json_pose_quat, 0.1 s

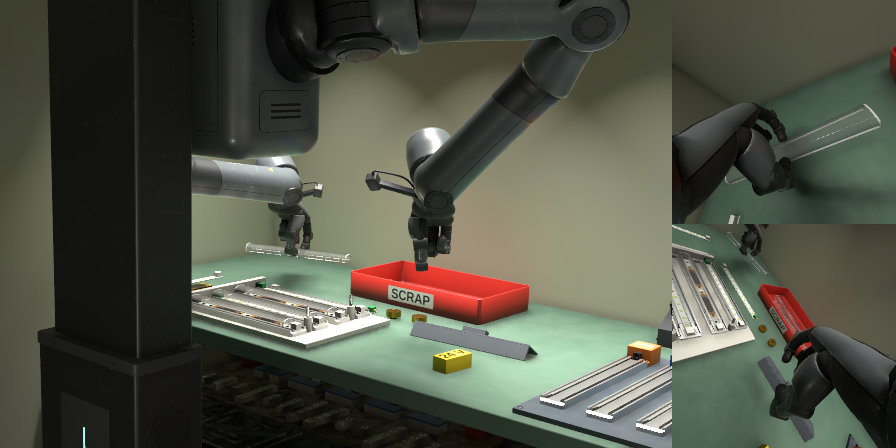R 413 -109 995, 0 0 -100, 87 49 0, 19, tips 17 22 107, 26 71 109, 6 44 74, -13 40 67. L 638 381 917, 0 -1 -100, -89 -46 1, 12, tips 17 -26 108, 26 -65 109, 6 -45 63, -14 -42 56. Base. Camera -889 -1035 1331, 75 64 -16, 65 -76 2
{"right": {"position": [0.413, -0.109, 0.995], "rotation": [0.000, -0.503, -0.864, 0.003], "gripper": 0.019, "thumb": [0.017, 0.022, 0.107], "index": [0.026, 0.071, 0.109], "middle": [0.006, 0.044, 0.074], "ring": [-0.013, 0.040, 0.067]}, "left": {"position": [0.638, 0.381, 0.917], "rotation": [0.004, 0.855, -0.519, 0.000], "gripper": 0.012, "thumb": [0.017, -0.026, 0.108], "index": [0.026, -0.065, 0.109], "middle": [0.006, -0.045, 0.063], "ring": [-0.014, -0.042, 0.056]}, "base": [0.000, 0.000, 0.000]}

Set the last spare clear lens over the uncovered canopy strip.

{"right": {"position": [0.413, -0.110, 0.995], "index": [0.027, 0.072, 0.109], "middle": [0.006, 0.043, 0.074], "ring": [-0.013, 0.040, 0.066]}, "left": {"position": [0.617, 0.360, 0.938], "rotation": [0.005, 0.846, -0.534, 0.000], "gripper": 0.000, "thumb": [0.017, -0.032, 0.105], "index": [0.025, -0.057, 0.106], "ring": [-0.013, -0.042, 0.056]}}
